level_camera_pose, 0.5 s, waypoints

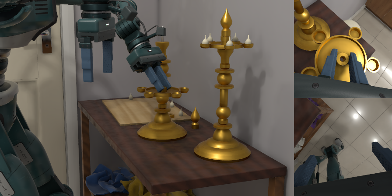R -110 179 1068, 0 100 1, -27 1 -96, 110. L 45 267 1343, 49 77 -41, -63 -1 -77, 24. Base. Camera 1199, 0 22 98, 100 0 0
R473545517500600501473501404110 L511567586549577459437499423024 B500500500

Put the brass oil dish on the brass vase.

R472545517500600500473501404110 L512522607561577480470499405000
